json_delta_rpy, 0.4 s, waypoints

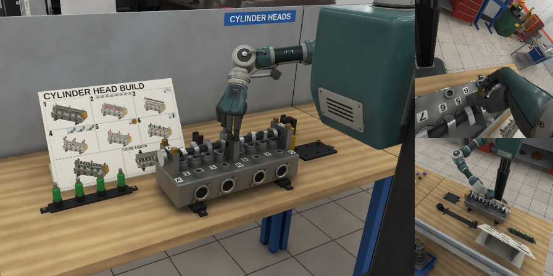R 448 50 174, 0 0 -100, -67 75 0, 10, tips 15 34 124, 24 60 126, 6 57 125, -10 43 56, -22 42 51. Base. Camera -424 635 640, 79 -45 -42, -48 -88 3

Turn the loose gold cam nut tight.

{"arm": {"position": {"x": 0.4, "y": -2.6, "z": 1.8}, "rotation": {"roll": 0.3, "pitch": -0.3, "yaw": -42.4}, "grip": 0.00, "thumb": {"thumb_x": 2.1, "thumb_y": 11.1, "thumb_z": -3.7}, "index": {"index_x": -1.6, "index_y": -8.4, "index_z": -2.9}, "middle": {"middle_x": 0.3, "middle_y": -4.9, "middle_z": -2.9}, "ring": {"ring_x": -0.3, "ring_y": -0.6, "ring_z": 0.2}, "little": {"little_x": 0.7, "little_y": -0.8, "little_z": 0.5}}}
